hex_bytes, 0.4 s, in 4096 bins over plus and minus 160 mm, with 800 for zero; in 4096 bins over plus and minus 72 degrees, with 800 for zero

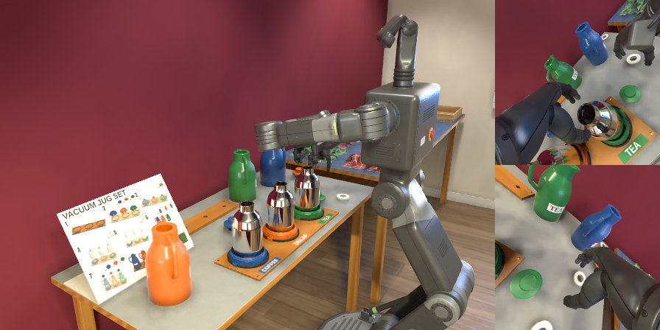R 325 664 1867, 0 100 0, -81 0 58, 72, tips 15 4 125, 24 91 125, 6 91 126, -10 40 66, -21 39 59. L 233 572 1656, 0 100 0, 63 0 -78, 67, tips 15 -6 124, 24 -88 125, 6 -88 125, -10 -41 66, -22 -39 60. Base. Camera 811, -1 33 94, 100 2 0

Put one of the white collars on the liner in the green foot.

531A69AA68008008003AD80080080080080080080080080080080080080080080040A7E15AC7FD8077B34DF800800800800800800800800800800800800800800800800800800
